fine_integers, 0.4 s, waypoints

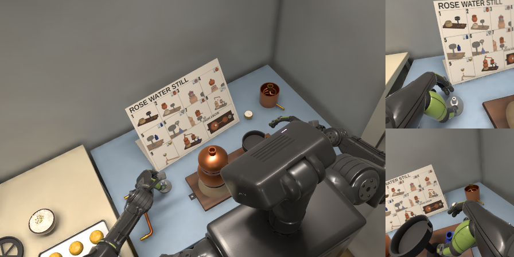R 415 -331 130, 35 74 -58, 91 -42 1, 76, tips 15 1 124, 24 92 126, 7 92 125, -10 40 66, -21 39 59. L 513 124 57, 6 -52 -85, -99 -11 -1, 32, tips 15 -23 124, 23 -70 125, 6 -70 125, -10 -40 66, -21 -39 59. Base. Camera -159 243 1274, 54 -23 -81, -49 -87 -9
41451,-33060,13032,-20423,-13116,-10630,7576,1512,116,12420,2392,9184,12567,656,9202,12527,-988,4026,6596,-2103,3911,5935,51271,12403,5656,20225,-18193,5759,3218,1502,-2299,12440,2333,-7019,12520,639,-7015,12525,-985,-3998,6636,-2092,-3875,5925,0,0,0

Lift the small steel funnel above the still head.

41442,-33050,13040,-20420,-13115,-10628,7577,1518,127,12423,2388,9194,12559,654,9221,12528,-996,4028,6570,-2071,3916,5945,51394,12005,4455,20238,-18201,5794,3216,1513,-2288,12440,2336,-6965,12521,639,-7017,12589,-990,-4002,6652,-2140,-3867,5895,5,1,1
